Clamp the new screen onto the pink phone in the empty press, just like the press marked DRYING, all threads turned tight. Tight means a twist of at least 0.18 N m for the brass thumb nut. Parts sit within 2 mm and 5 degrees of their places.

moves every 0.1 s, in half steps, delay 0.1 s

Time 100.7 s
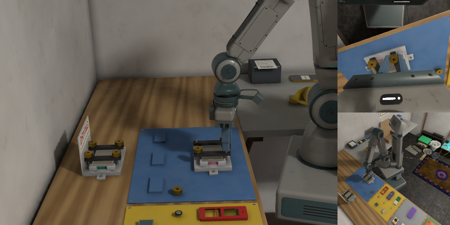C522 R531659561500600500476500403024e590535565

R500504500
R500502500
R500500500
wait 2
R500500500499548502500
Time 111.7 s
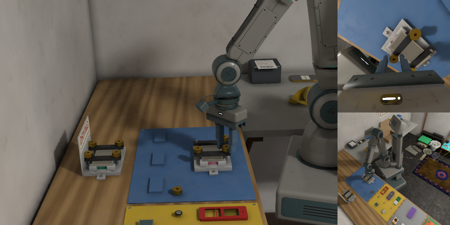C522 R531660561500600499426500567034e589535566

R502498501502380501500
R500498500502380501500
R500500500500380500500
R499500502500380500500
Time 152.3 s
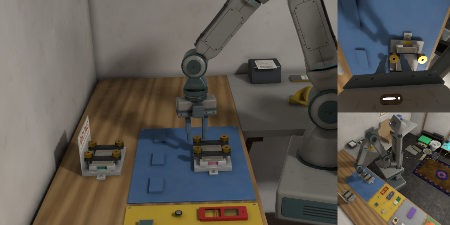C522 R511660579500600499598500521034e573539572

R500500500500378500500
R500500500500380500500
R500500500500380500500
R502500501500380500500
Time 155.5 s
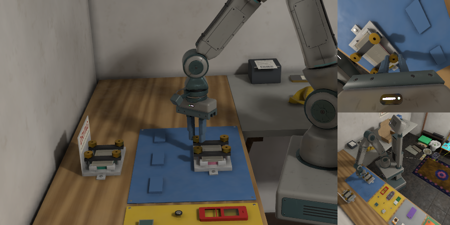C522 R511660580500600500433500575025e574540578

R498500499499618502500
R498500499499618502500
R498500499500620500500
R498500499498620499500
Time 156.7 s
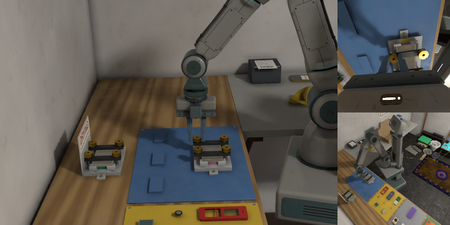C522 R511660579500600500598500480025e573539570

R500498500500620500500
R500498500500620500500
R500498500500612500510
R500498500500576500500
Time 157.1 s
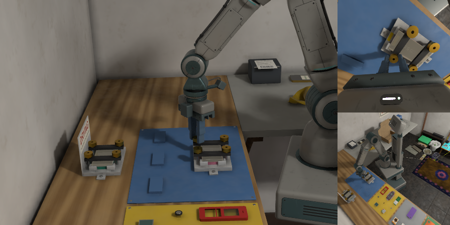C522 R511660579500600500548500412025e572539568

R500500500500530500500
R500500500500464500500
R500500500500410500500
R502500501500384500500
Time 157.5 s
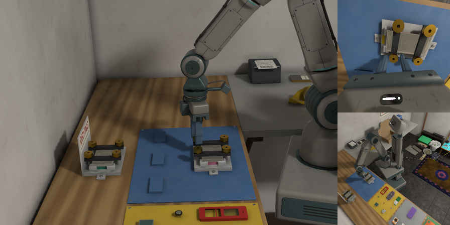C522 R511660579500600500527500404035e572539567

R502500501500380500500
R500500500500380500500
R500500500500380500500e502500520
R500500500500380500500
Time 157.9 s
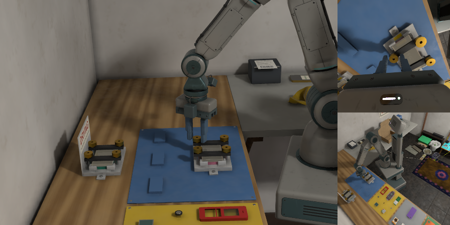C522 R511660579500600500595500468035e573539571

R500500500500380500500
R500500500500380500500
R500500500500380500500
R500500500500380500500
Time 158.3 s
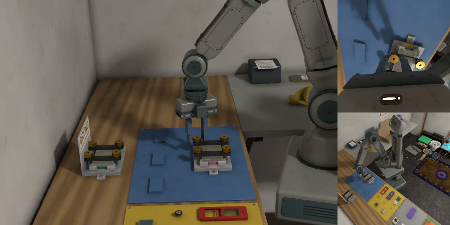C522 R511660579500600500585501552035e573539573

R500500500500380500500
R500500500500380500500
R500500500500378500500
R500500500500380500500
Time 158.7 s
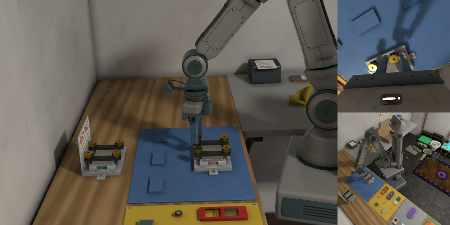C522 R511660579500600499515501599035e574540576

R500500500500380500500
R500500500500380500500
R500500500500380500500
R502500501502380501500
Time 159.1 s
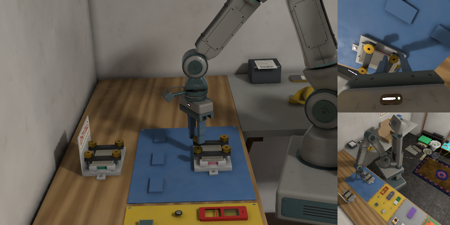C522 R511660579500600499433501574035e574540579

R502500501502380501500
R500500500500380500500e503504525
R500500500500380500500
R499500502500380500500
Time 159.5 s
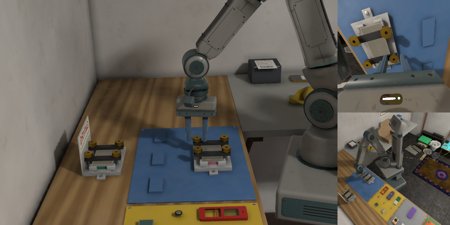C522 R511660579500600499400500496035e575540583

R500500500500380500500
R500500500500380500500
R500500500500388500500
R500500500500428500500
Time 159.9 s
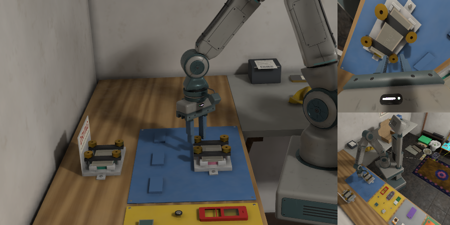C522 R511660579500600499431499428035e575541587

hold
hold
R501500498500500500500
hold
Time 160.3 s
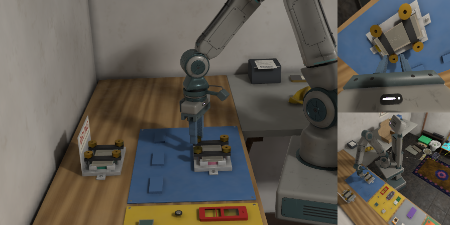C522 R511660579500600499457499410035e575542589

R500500500500508500480
R500500500500548500500
R500500500500590500500
R500500500500612500500
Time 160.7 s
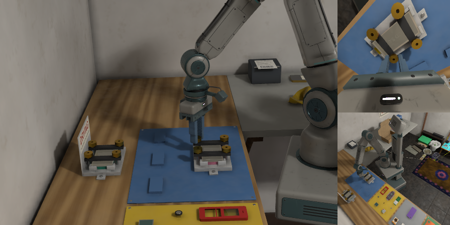C522 R511660579500600499438500422025e575542588

R500500500500616500500
R500500500500616500500
R500500500500616500500
R500500500500618500500
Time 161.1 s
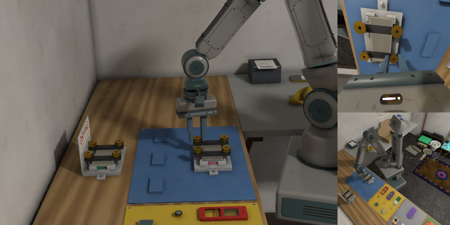C522 R511660579500600499400500494025e574540583

R500500500500618500500
R500500500500616500500
R500500500500616500500
R500500500500616500500
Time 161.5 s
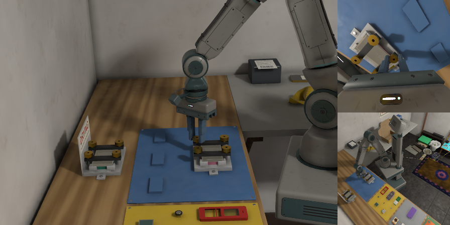C522 R511660579500600499430500571025e574540579

R500500500500616500500
R500500500500616500500
R500500500500618500500
R500500500500618500500
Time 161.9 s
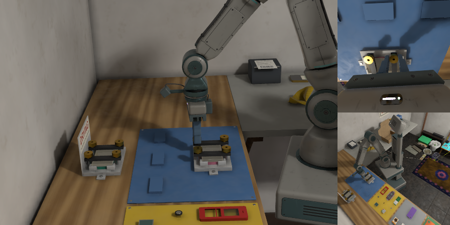C522 R511661579500600499518501598025e573540575

R500500500500616500500
R500500500500616500500
R500500500500618500500
R500500500499618502500
